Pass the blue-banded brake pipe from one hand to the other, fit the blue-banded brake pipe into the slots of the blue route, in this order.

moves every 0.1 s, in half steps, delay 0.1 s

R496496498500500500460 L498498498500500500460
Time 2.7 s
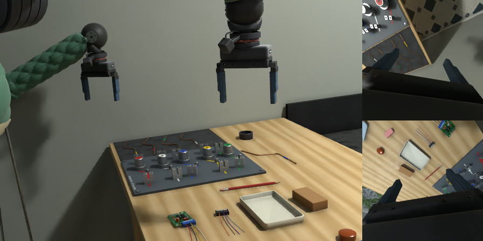C515 R533564502500600500409500542110e515418415 L425580626500600500409500542110e308573622

R500512502500498500460 L512500494500500494460e508494504
R506534506500494500460 L534504485498500484460e508486508
R512562510500488500460 L561510475499504476460e510472518
R518582512500484500472 L583516464497510470476e518478514
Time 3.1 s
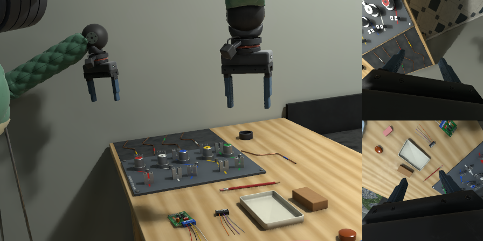C515 R534569504500600500408500539070e518421416 L430581624507600499409506542073e308572623

R520594516500482500500 L581516464497518476500
R490466496500506500500 L500502498498500500500
hold
L492496496500500498500
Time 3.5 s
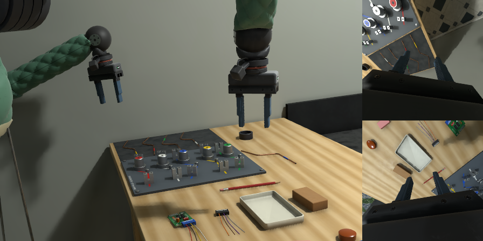C515 R536572504499600500407499537050e521424417 L434582622509600498410509543060e309570624

R488496496
L502498500
R502500500 L510502500
L518502492498504498500
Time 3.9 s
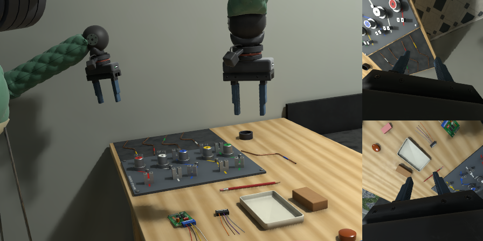C515 R534572504499600500407499537050e521425417 L432582622510599499410509542060e308570624

L538504479496510496500
R496494496 L565508463494516492500e556502493
L587510448490522488500e574502490
L603510438488526484500e584504484
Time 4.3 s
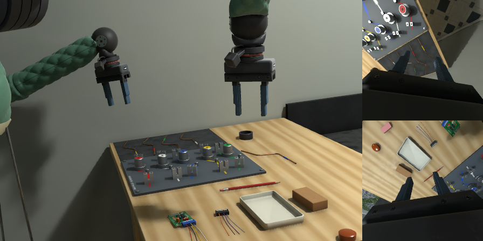C515 R535572504499600500407499537050e521425417 L445584616514599493415516551060e318571622

L610510431488528484500e593506478
L600508436490524484500e585504478
L585506440492520486500e575502478
L559502455494514490500e554500483
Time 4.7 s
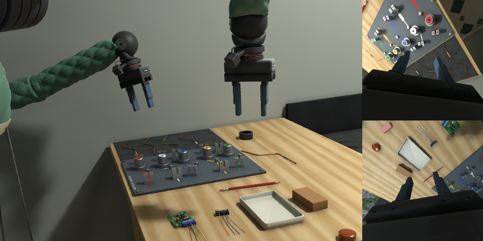C515 R535572504499600500407499537050e521425417 L464586604521596484426527562060e331572619

L533496473498508492500
R494496500 L510498490500504496500
hold
hold
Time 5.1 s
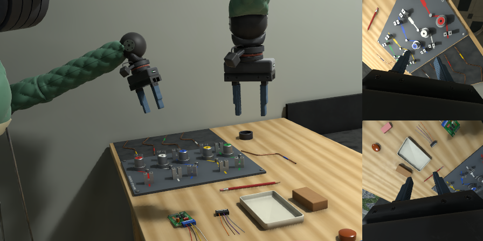C515 R534572504499600500407499537050e521425417 L471586600524595481431531566060e337572617

hold
L498496498
R498496498
L496494498
L494494498
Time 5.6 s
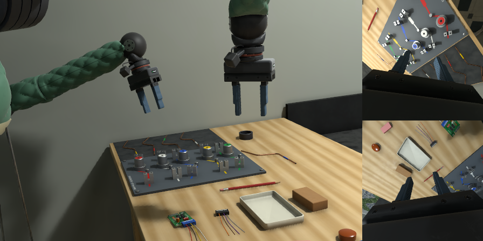C515 R535572504499600500407499537050e521425417 L471586599524595481431531566060e337572617

L494494498
hold
hold
R504522502500496498500 L504498494502508500500
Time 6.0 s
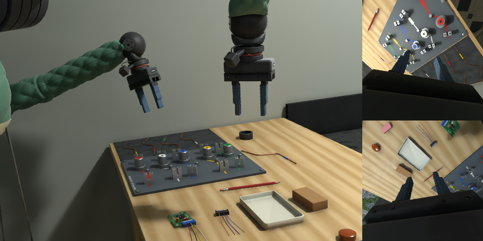C515 R534572504499600500407499537050e521425417 L471586599524595481431531566060e337572617

R510548504500492498500 L512500490504518498500
R518578508500486500500e556588521 L520502488508528496500
R524590513500484500500e560606519 L524504487510534496500
R526598517500482500500e560622513 L526504485510536494500
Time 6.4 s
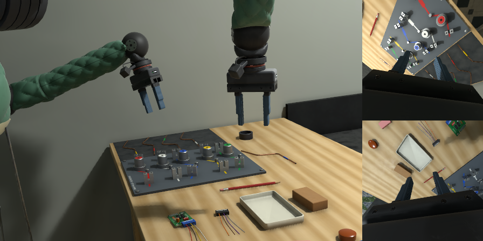C515 R538584506499600499405500530050e530438421 L474587598523596481442529576060e341569618

R525592525502482500500e552630505 L526504483508536494500
R529584537502482498500 L522502483508536492500
R531570549502482498500 L522500485508534492500
R527546549500484498500 L516500488508526494500
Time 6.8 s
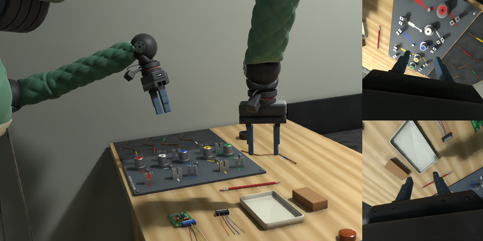C515 R543601511499600500402499520050e537456421 L479588595522596481462526589060e345567618

R521524540500488498500 L512500490504520496500
R517512536500490498500 L508500490504516496500
R515508532502492498500 L508500492502514496500
R515510530502492500500 L508500494502514496500
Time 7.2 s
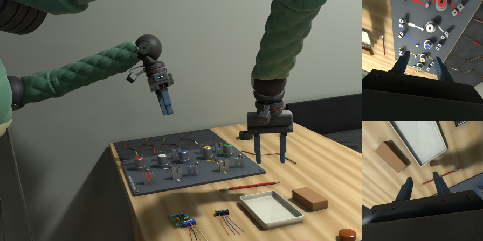C515 R549609520499600499401499510050e540479418 L483589593522596482478523595060e348565618

R517508534500492500500 L510498494502516496500
R519508540500492500500 L512498492504516494500
R521506542500492498500 L514500490504516494500
R519506548500490498500 L512500490504518494500
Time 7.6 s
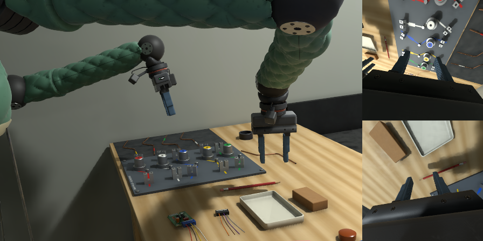C515 R553612529499600500400499504050e537515411 L486590591523595481490521597060e350564618

R523508561500488498500 L514500488504522494500
R528508571502486498500 L518502488504526494500
R534510579502484500500 L522504485504530492500
R540512587500484500500 L524502483504532490500
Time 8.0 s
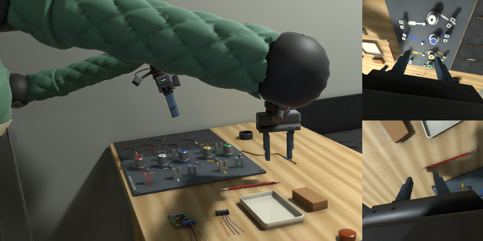C515 R559614542499600500400499495050e534539421 L490591589523595480507519598060e354563617

R542516593500482498500 L526502481502534488500
R542518595500480498500 L526502481502536488500
R542520591500480498500 L526502481502536488500
R542526589502482498500 L524502483502534488500
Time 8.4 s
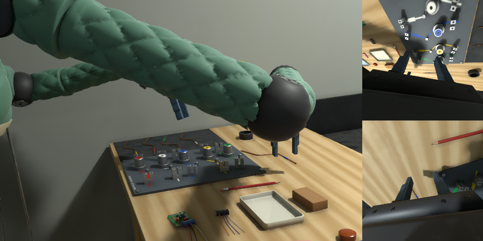C515 R568618561498600499402498482050e532555442 L496592585525594476533515593060e358562615

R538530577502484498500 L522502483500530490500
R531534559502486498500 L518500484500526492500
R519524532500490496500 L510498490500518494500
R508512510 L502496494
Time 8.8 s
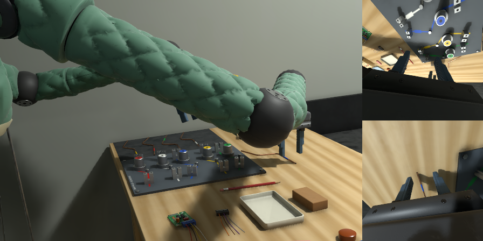C515 R575624575498600500404498472050e531560456 L500593583526592471551513585060e361561614

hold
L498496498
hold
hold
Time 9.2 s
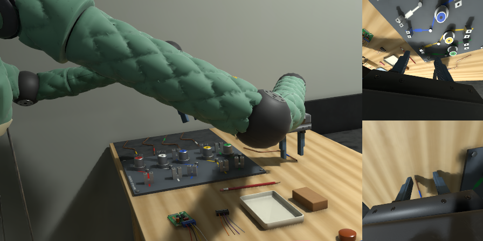C515 R576626577500600499405500470050e530561458 L501593582526592470554512584060e362561614

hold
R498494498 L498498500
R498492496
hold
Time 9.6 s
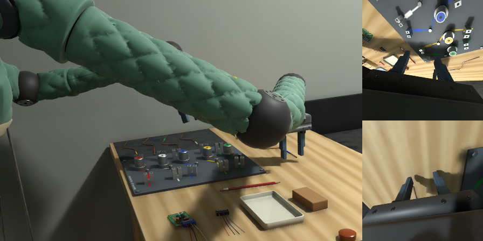C515 R576626576500600499405500470050e531561458 L501593582526592470554512584060e362561614

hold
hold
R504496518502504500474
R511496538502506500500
